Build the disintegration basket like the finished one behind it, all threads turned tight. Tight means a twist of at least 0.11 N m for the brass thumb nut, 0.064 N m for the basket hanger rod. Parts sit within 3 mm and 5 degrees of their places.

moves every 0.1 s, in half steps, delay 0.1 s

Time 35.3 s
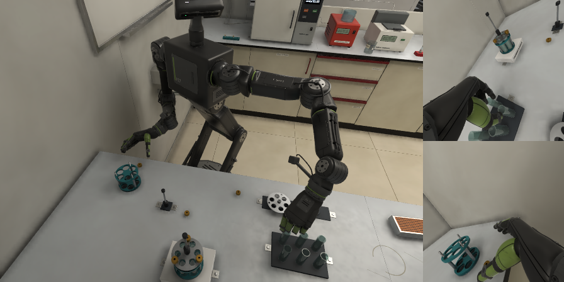C544 R420697429481537409402483514096t515488623i521606624m504606625r487607622l472604602e441700543 L569680335500600500573500569019t515477625i515429625m506456575r490460566l479461559e594612421

L499516502
hold
hold
hold
hold
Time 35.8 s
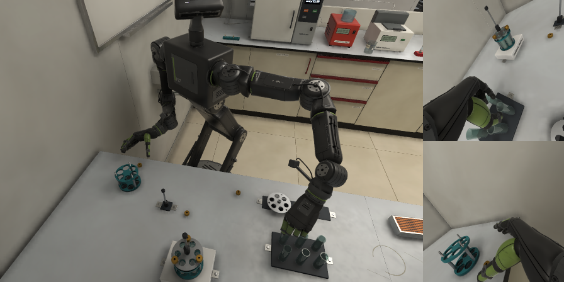C544 R420697429481537409402483514096t515488623i521606624m504606625r487607622l472604602e441700543 L569683335501600500572499569019t515477625i515429625m506456575r490460566l479461559e594613421

hold
L497498500
L494498500
hold
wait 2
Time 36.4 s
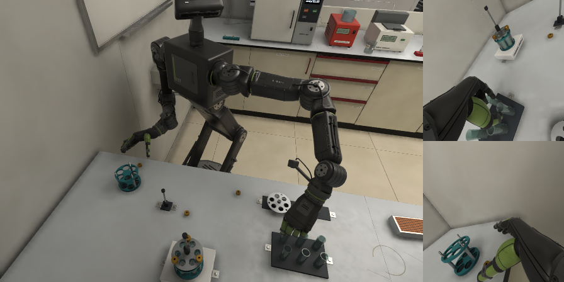C544 R420697429481537409402484514096t515488623i521606624m504606625r487607622l472604602e441700543 L569683335501600500572499569019t515477625i515429625m506456575r490460566l479461559e594613421

L500512503
L502528504499500502500
L500528503
L499520502
L499510502
